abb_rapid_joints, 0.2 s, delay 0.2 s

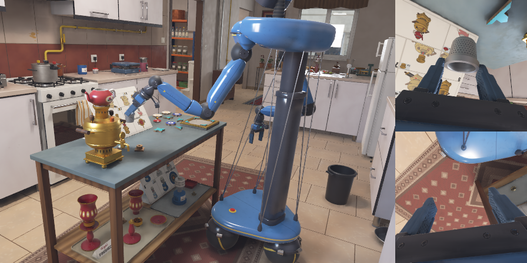R joints -12 -35 118 -1 -81 12, 208 -188 662, 5 0 -100, 0 100 0, 94. L joints 57 22 103 9 -86 -13, 412 693 934, 47 44 -77, -68 74 1, 58. Torso joints 608. Base. Camera -1014 1444 1330, 72 -63 -30, -65 -76 5
T_ROB_R: MoveAbsJ [-12.3,-35.3,118.4,-0.6,-81.0,12.4], vmax, fine, tool0;
T_ROB_R: g_MoveTo 94.0;
T_ROB_L: MoveAbsJ [57.4,21.6,103.0,8.8,-86.0,-12.7], vmax, fine, tool0;
T_ROB_L: g_MoveTo 57.9;
Set_torso [607.5];
Set_base [0.0,0.0,0.0];

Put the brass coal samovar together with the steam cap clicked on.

T_ROB_R: MoveAbsJ [-12.4,-35.3,118.3,-0.6,-80.9,12.5], vmax, fine, tool0;
T_ROB_L: MoveAbsJ [59.0,25.2,102.6,9.5,-89.7,-13.0], vmax, fine, tool0;
T_ROB_L: g_MoveTo 46.2;
Set_base [0.0,-0.1,0.0];
